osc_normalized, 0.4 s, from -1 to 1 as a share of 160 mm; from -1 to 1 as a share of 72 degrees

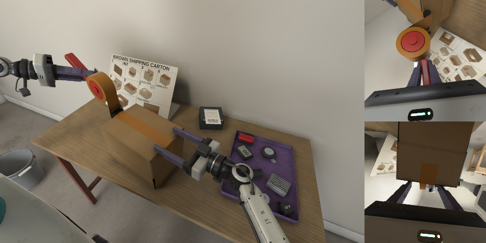R 465 -112 206, 18 98 -6, -98 18 0, 89. L 549 276 309, 72 -62 -31, 11 54 -83, 22. Base. Camera 125 -308 642, 68 29 -67, 41 -91 3

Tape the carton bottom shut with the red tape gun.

[0.000, 0.000, 0.000, 0.000, 0.000, 0.000, -0.40, -0.009, -0.041, -0.157, 0.000, 0.000, 0.000, 1.00, 0.000, 0.000, 0.000]
